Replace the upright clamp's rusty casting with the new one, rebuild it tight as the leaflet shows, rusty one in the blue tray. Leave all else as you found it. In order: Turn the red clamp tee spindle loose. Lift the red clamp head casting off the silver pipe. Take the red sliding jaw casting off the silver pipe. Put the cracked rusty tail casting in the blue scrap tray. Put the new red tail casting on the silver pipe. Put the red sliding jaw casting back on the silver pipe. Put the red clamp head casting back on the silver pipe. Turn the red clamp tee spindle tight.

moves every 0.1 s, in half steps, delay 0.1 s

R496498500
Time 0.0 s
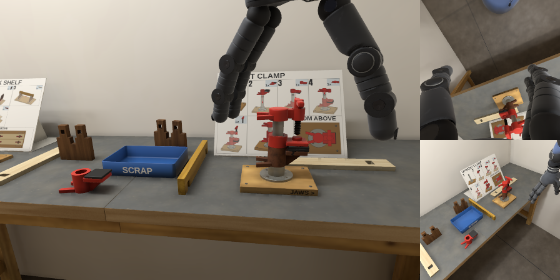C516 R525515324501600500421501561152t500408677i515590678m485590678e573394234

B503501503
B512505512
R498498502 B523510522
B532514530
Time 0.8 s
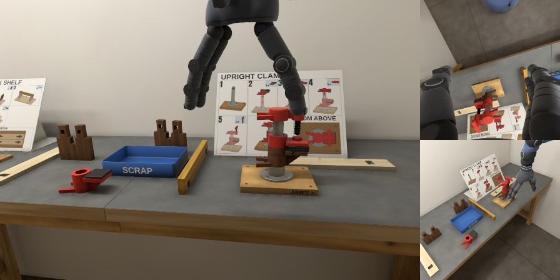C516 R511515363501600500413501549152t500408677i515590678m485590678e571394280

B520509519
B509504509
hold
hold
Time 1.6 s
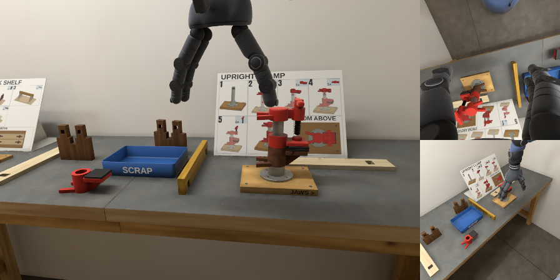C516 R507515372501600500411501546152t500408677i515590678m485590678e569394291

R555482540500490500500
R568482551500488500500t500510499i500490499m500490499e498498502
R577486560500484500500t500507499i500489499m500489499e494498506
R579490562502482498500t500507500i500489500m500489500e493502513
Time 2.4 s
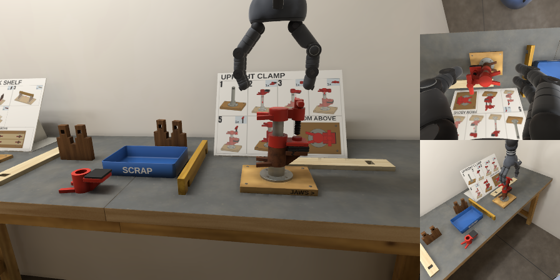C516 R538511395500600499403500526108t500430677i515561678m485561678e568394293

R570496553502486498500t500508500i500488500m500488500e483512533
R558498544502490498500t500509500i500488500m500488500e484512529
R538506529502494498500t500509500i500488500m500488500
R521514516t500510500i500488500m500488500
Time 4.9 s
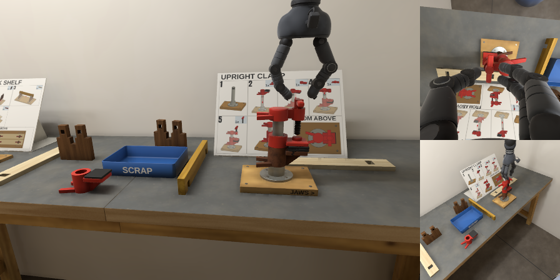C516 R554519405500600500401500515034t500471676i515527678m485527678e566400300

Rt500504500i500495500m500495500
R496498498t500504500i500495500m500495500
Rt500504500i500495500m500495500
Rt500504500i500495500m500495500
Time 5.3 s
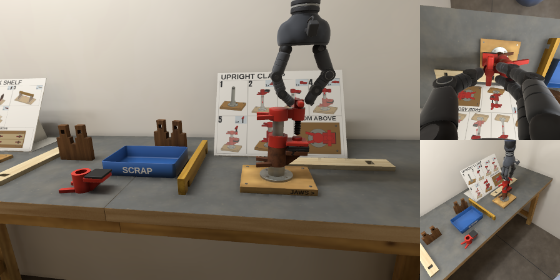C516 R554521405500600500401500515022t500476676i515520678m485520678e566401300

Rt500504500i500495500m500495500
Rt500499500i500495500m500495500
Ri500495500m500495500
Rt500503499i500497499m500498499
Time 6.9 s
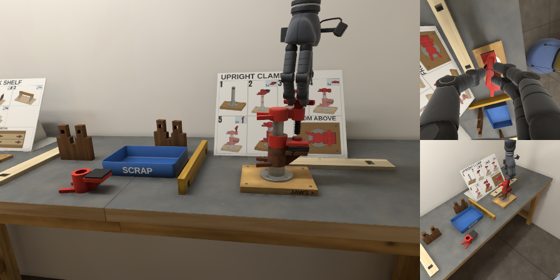C516 R554521405500600499456499410011t500481675i515514677m485513677e560393302

R492496501502396500500
R492496501502396500500
R492496501502398500500
R492496501502400500500e483490509
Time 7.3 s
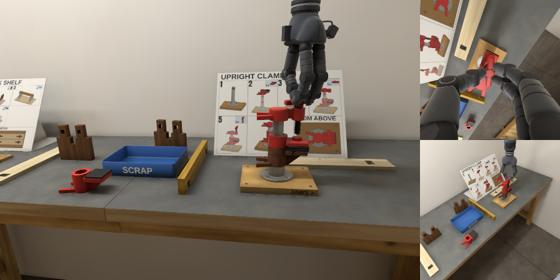C516 R554521405500600499531499405011t500481675i515514677m485513677e553385303

R490496499502400502500e498504506
R490496499502402502500e504508504
R490496499502412500500e514518501
R490496499502428500500e528532498
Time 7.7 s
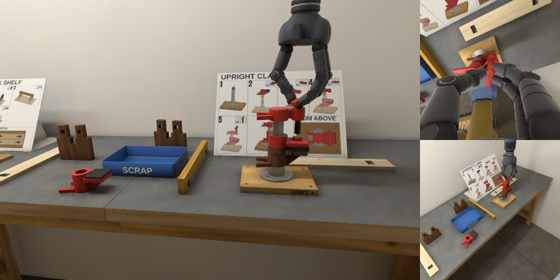C516 R554521405500600500587500450011t500481675i515515677m485514677e550382304

R492496499500454502500e526532500
R492496499500480502500e512520503
Re504512506
hold
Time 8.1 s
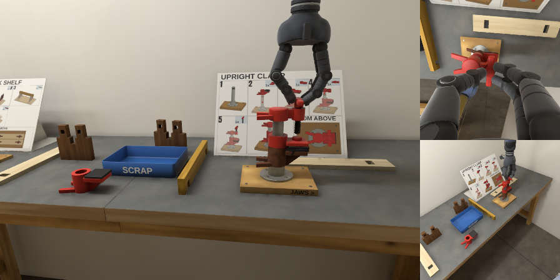C516 R554521405500600500599500485011t500482675i515515677m485514678e554386303

Rt500524489i500478491m500480491
R490494499t500511496i500490497m500491497
R490492499t500499500i500501500m500500501e510518503
Rt500498500i500501500m500501500e512522503
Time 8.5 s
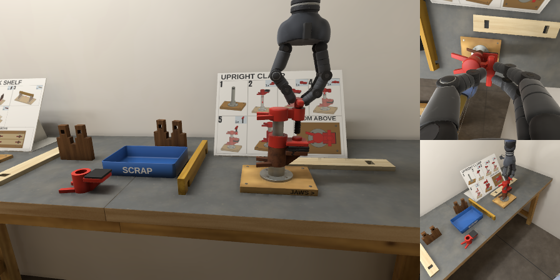C516 R554521405501600500599499485011t500482676i515516678m485515678e554386303

R494494498t500496500i500502499m500501499
R494482498t500495500i500501499m500502499e508512501
R496464502t500490501i500509499m500511499e512512497
R501460514t500482501i500520499m500522499e511522507
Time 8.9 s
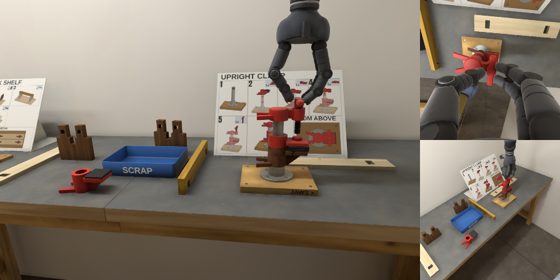C516 R553519405500600500599500485019t500478676i515520678m485519678e556387302

R507472532t500476501i500525500m500526500e502534526
R508488548t500472500i500527500m500527500e497552542
R508502556t500471500i500527500m500526500e494566551
R505524544t500471500i500527500m500527500e496564546
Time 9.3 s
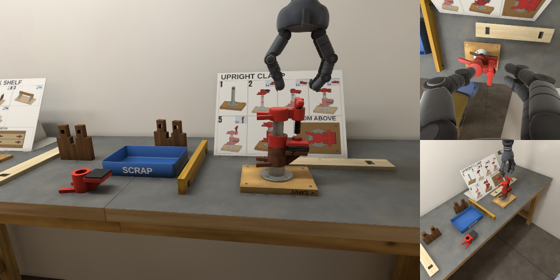C516 R555514413499600500599501485076t500449677i515547678m485548678e557396307

R502544524i500521500m500521500e499552534
R498556506t500490500
R498560498
R494550494
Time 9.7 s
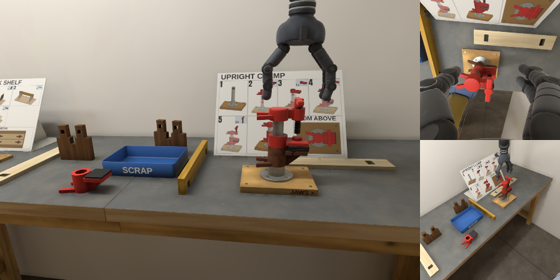C516 R556524418500600499599500485123t500426677i515572678m485572678e558405312

R487534491
R477516484
R470504476
R468496470
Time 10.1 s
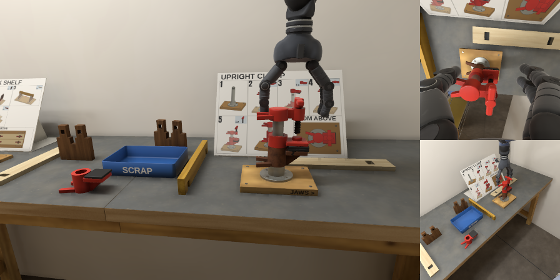C516 R554531416500600500599500484124t500426677i515572678m485572678e559407311

R469496466
R472498456t500497499
R478496446t500495499
R488496445t500496499
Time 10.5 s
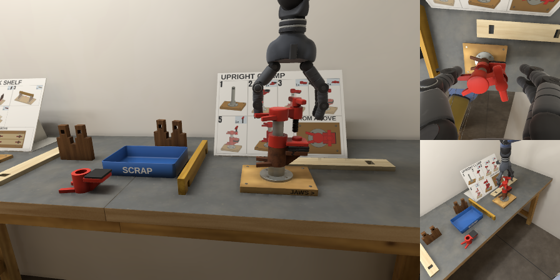C516 R548531408500600500599500483123t500427677i515572678m485572678e565404304

R498496448
R501498466t500499499
R501498486
R498498498
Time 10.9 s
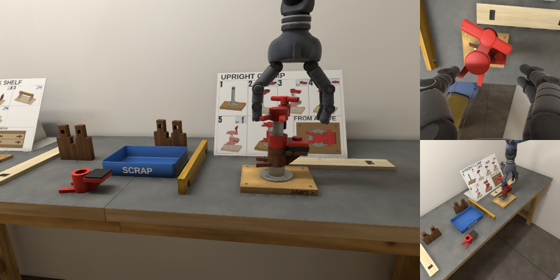C516 R548531400500600500599500484126t500424676i515572678m485572678e569403299

Rt500501500
Rt500502501
hold
Rt500503501
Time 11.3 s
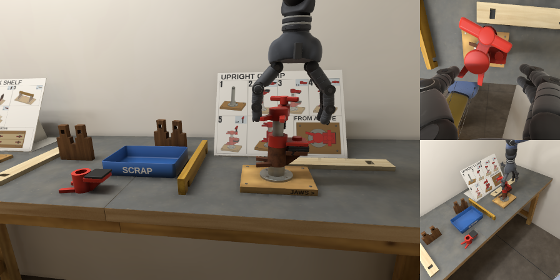C516 R548531399500600500599500485126t500424676i515572678m485572678e569403299

hold
hold
hold
R506498479500508500500t500503501e521520484
R519498458500516500500e541534465
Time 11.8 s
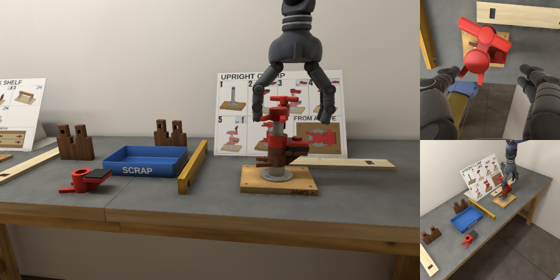C516 R548531399500600500599500484126t500424676i515572678m485572678e569403299

R545498438500522500500e554530442
R567498435500528498500t500503500
R579496460500530498500
R578496496498532500500t500503500
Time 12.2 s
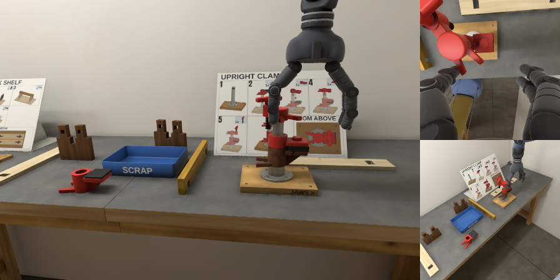C516 R559531387500600500594500466124t500426677i515572678m485572678e580409285

R563498535498532500500
R541498561500532498500
R506496574500532498500t500501500
R472496574500532498500t500499500
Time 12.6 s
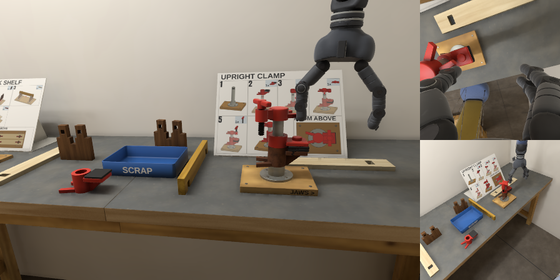C516 R571531396499600500584500445121t500429677i515572678m485572678e577413293

R435496563500530498500e455512568
R407496541500530498500t500497500e460500551
R390494507502532498500e480496524
R388494473502532500500t500496499
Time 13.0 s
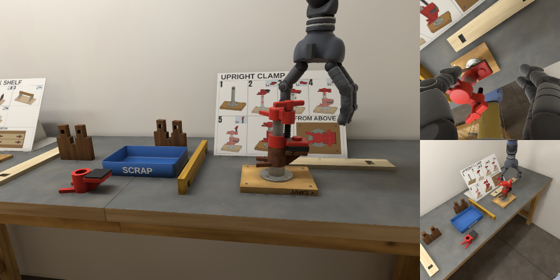C516 R557531407500600499569499427122t500428677i515572678m485572678e570412302

R401496438500530500500
R421496414500530502500t500497499
R454496399500530502500
R488496397498530502500e549506430
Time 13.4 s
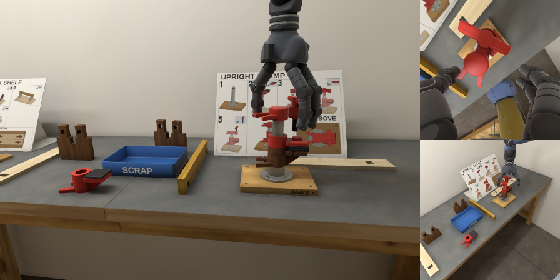C516 R540531396501600501552500415126t500424676i515572678m485572678e574413297

R523498408498530502500e546506428
R549498430498530502500t500502501
R567498465496532502500t500503501
R572498498496532500500t500504501
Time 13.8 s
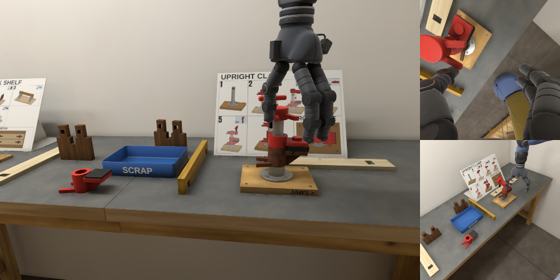C516 R543530377500600501532501405127t500423676i515572678m485572678e584413281

R561498537498532500500
R541498567500532498500
R507496586500530498500e458496574
R473496592500530498500e445490587
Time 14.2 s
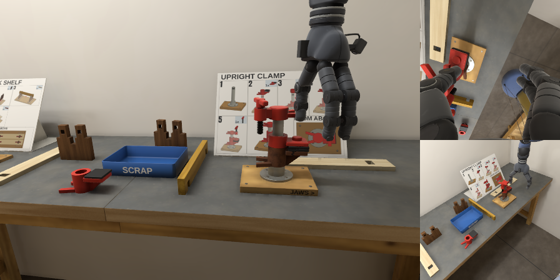C516 R556531383499600500509500400122t500427677i515572678m485572678e585417283

R439494585500532498500t500498500
R409496567502532498500e444498579
R391496537502530498500t500497500e450484558
R384494503502530500500e467490537
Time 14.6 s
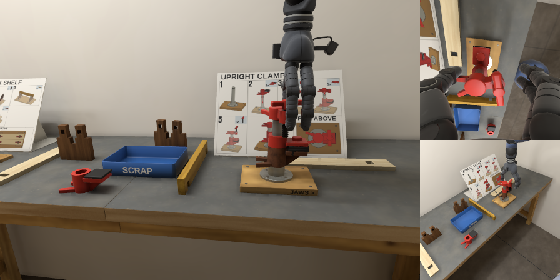C516 R543531402500600499482499402123t500427677i515572678m485572678e570413302

R391494466502530500500e495502508
R409496439500530500500e513510489
R442496420500530502500t500501500e526504470
R475498414498530502500e526480454
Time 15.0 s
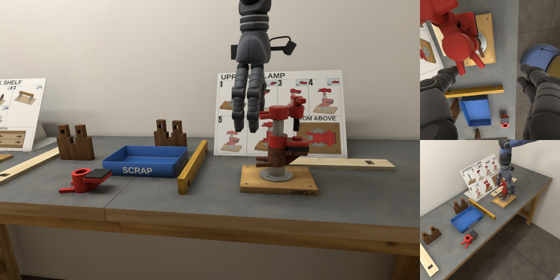C516 R522530394501600500460501408126t500424677i515572678m485572678e571412300

R514496423498530502500t500502500e530476445
R543496438498532502500t500502500e538496443
R566498471498532502500t500502500
R579500504498532500500
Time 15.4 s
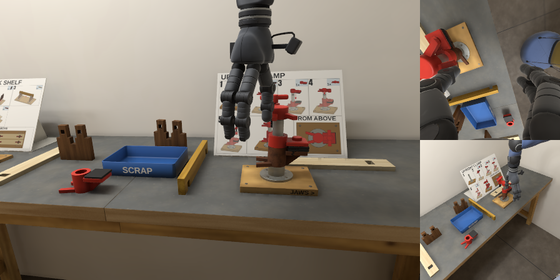C516 R527530379500600501440501420124t500426677i515572678m485572678e578409289

R572500544498532500500
R556498576500530500500
R530496594500520498500e463510561
R502496596500508498500t500498499e448506576
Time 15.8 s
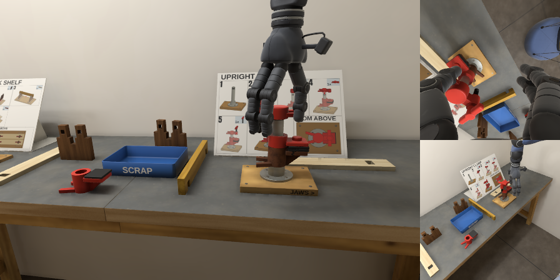C516 R540530388499600500425499433122t500427677i515572678m485572678e578412291

R465494585e444508579
R441496567t500498499e449510568
R437496543e460504549
R449496520e476506530
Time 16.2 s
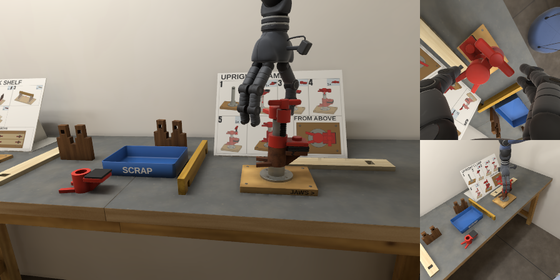C516 R536530406499600499423499437125t500425676i515572678m485572678e567413306

R470496504
Rt500501501
hold
hold
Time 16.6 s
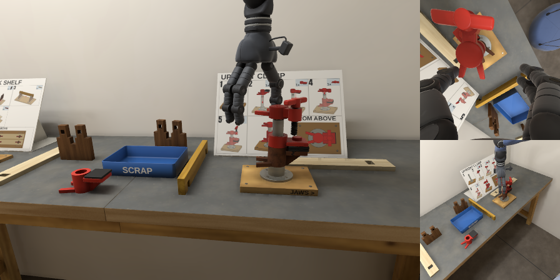C516 R529530409500600500423500436126t500424676i515572678m485572678e564413310

Rt500502501
R498496498i500496500m500497500
R510494497i500489500m500489500
R522492496500502500500t500501500i500488500m500489500
R530490496i500488500m500489500
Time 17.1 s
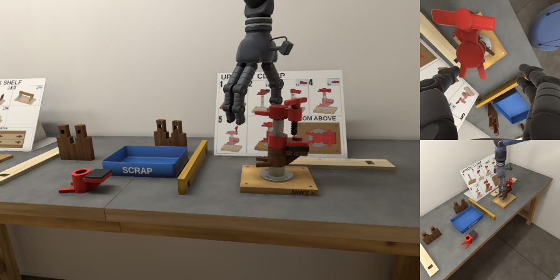C516 R530530409500600500423500436121t500425677i515568678m485569678e564413309

R532490495500502500500i500488500m500489500
R530488498500502500500i500488500m500489500
R530488498500504498500i500488500m500489500
R528490498i500488500m500488500
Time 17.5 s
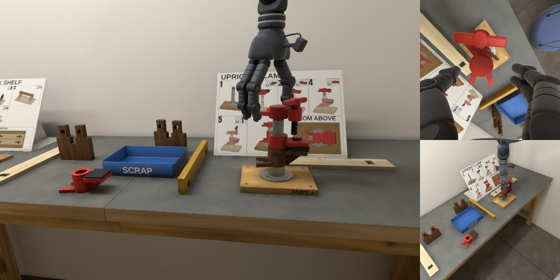C516 R537528408500600500422499437106t500426677i515553678m485555678e566413307

R526490496i500488500m500488500
R516492497i500489500m500488500
Rt500513500i500498499m500498499
Rt500526500i500492498m500492498
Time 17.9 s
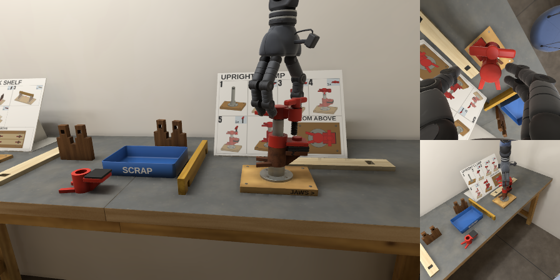C516 R543527407500600500421500438091t500426677i515538678m485540678e568412305

Rt500515500i500497500m500496500
Rt500514500
Rt500512500
hold
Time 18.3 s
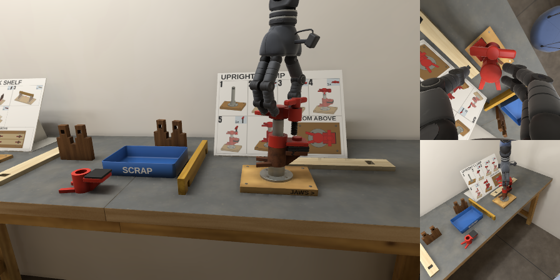C516 R543527407500600500421500438068t500445677i515535678m485536678e568412305

Rt500512500
Rt500506499i500495499m500494499
Rt500502500i500498500m500497500
Rt500505500i500495500m500495500
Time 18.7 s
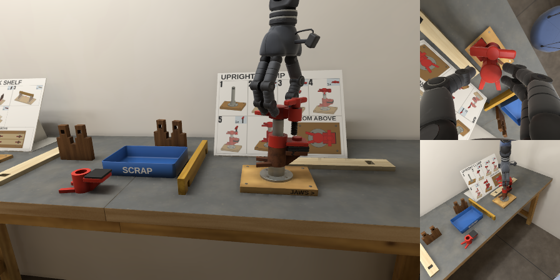C516 R543527407500600500421500438053t500459677i515534678m485535678e568412305

Ri500496500m500496500
Rt500505500i500496500m500495500
Rt500505500i500501500m500500501
Rt500505500i500501500m500501500
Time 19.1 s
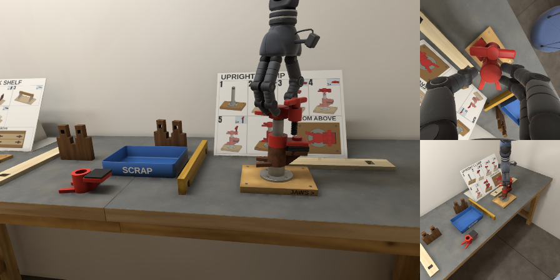C516 R543527407500600500421500438043t500464677i515530678m485530678e568412305

Rt500505500
Rt500505500
Rt500505499i500496499m500494499
Rt500516494i500486496m500485496
Rt500527489i500478493m500476493
Rt500530487i500477492m500475491
Ri500477493m500475492
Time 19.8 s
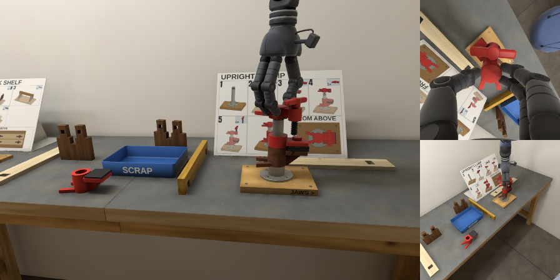C516 R543527408500600500421500438036t500470676i515530677m485529678e568412305

Rt500530488
Ri500477493
Rm500476492
hold
R496496498502494500500
R496496498502478500500
R496496498500458500500e489488507
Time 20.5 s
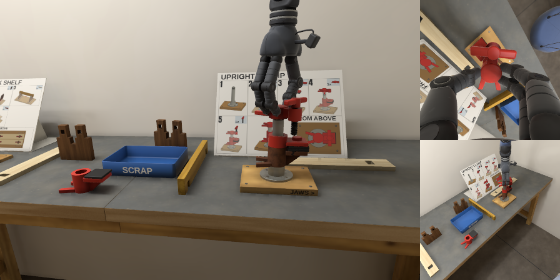C516 R543527408500600500424500436035t500471676i515529677m485528678e568412305

R496496500500442498500
R496494500502434498500
R496494498502430500500
R498494498502430500500
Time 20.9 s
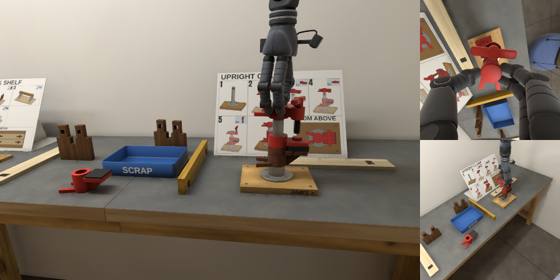C516 R543527408500600500458500409035t500471676i515529677m485528678e565408305

R498494500502430500500e483478507
R496494500502436498500
R496494498502446498500
R498492498502462500500
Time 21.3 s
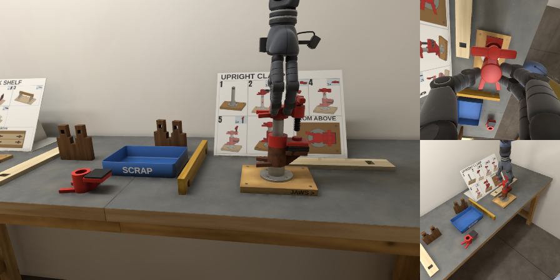C516 R542526408500600500505500400035t500471676i515530678m485528678e562402306

R498488500
R498484500500496500500
hold
Rt500529488i500476492
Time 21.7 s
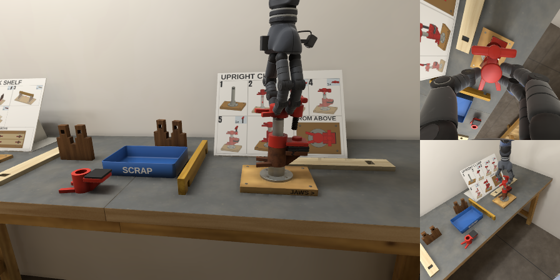C516 R543526408499600500517500402035t500471676i515530678m485528678e562401305

hold
hold
R496470498
R496444498
R496422500
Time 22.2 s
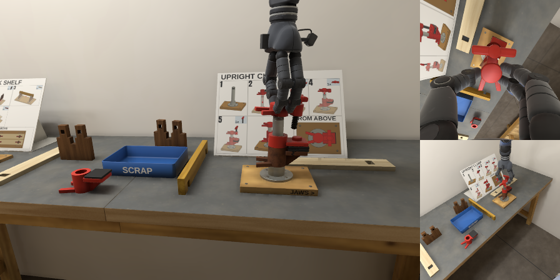C516 R543524408499600499517500401035t500471676i515530678m485528678e562400305

R502416498500500498500
R534430495502500494500
R569458490501502490500e497478488
R591486487501502486500e501490492
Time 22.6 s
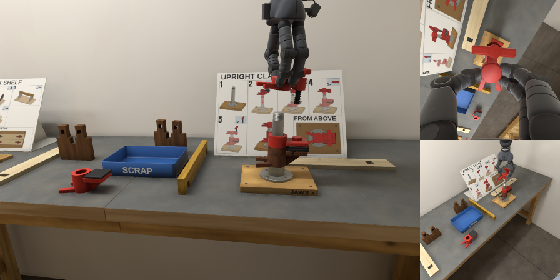C516 R547508407502600501517500401035t500471676i515530678m485528678e560391300

R595506488501502482500e504502498
R587532487502504478500e510520503
R577552488504504474500e525548506
R563572489504504474500
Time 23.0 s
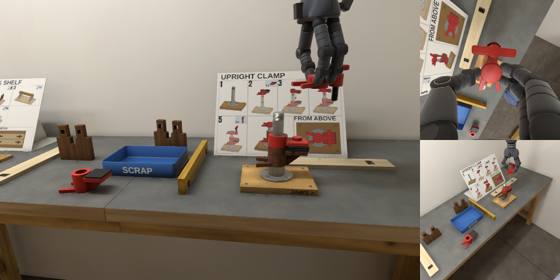C516 R566510405512599501515499401035t500471676i515530678m485528678e562392299

R554584492504504476500
R546592492504504478500
R539594491504504478500e522580522
R537594491502502480500e522588522
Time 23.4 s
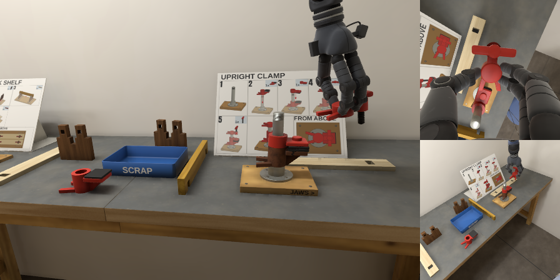C516 R581531404530595503512499401035t500471676i515530678m485528678e568407302

R535596491503502484500e516582523
R526596494503502488500e520594519
R514592497e525604510
R506576498502500496500e521594506
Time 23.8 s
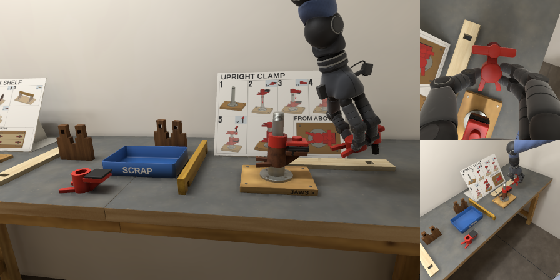C516 R588552402539592503510499401035t500471676i515530678m485528678e572425305

R500552496e511566507
R496524498e502534506
hold
Ri500475491
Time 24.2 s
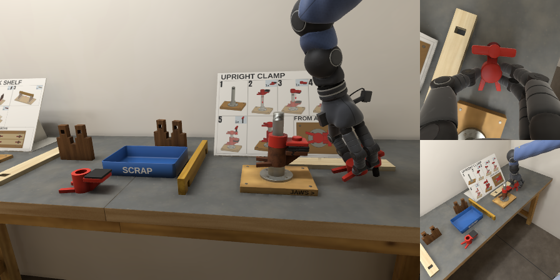C516 R589562402540592504510499401035t500471676i515530678m485528678e574433305

hold
hold
hold
R496494498
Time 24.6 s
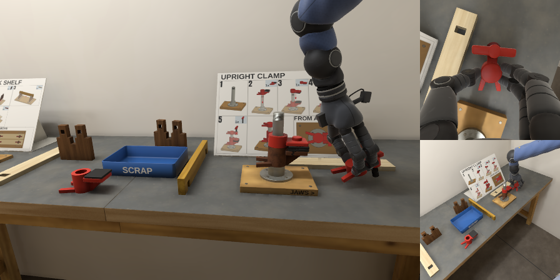C516 R589562402540592504511500401035t500471676i515529678m485528678e574433305

R494500498500500494500
R492510501497502486500
R492516501495502484500
R494512500
R496506498
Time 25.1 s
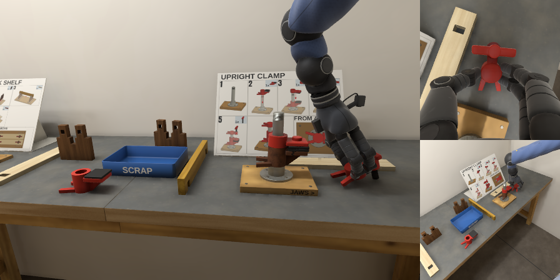C516 R589565402546589502510497401035t500471676i515529678m485528678e570435309

hold
hold
R498500498t500515495i500487496m500488497
R498498498t500501500i500500501m500500501
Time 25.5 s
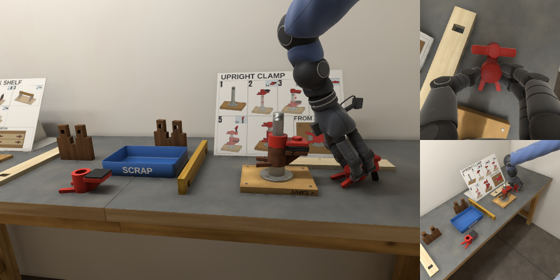C516 R589566403547588502510497401035t500471676i515529678m485528678e570435310

Rt500499500i500501500m500501500
R496494498t500498500i500503500m500503500
R488480499t500497499i500504499m500504499
R478458498t500493500i500508500m500508500
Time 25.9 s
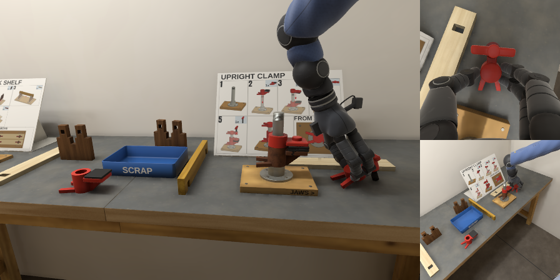C516 R588566403547588501510496401040t500468677i515531678m485530678e570435310

R466436499t500489500i500510500m500511500
R458422499
R460410499498502500500i500504500m500505500
R464402501500504504500e488448497
